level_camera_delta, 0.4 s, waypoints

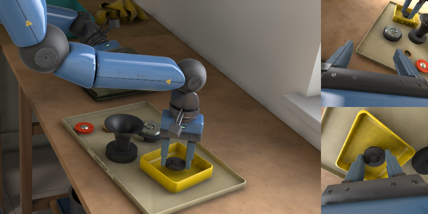R 116 696 1048, 0 100 0, -100 0 7, 48. L -23 643 1365, 70 46 -55, -62 0 -78, 94. Base. Camera 736, 5 47 88, 99 -11 0

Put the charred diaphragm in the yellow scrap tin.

R501514501500500499515 L500500500500500500500 B500500500
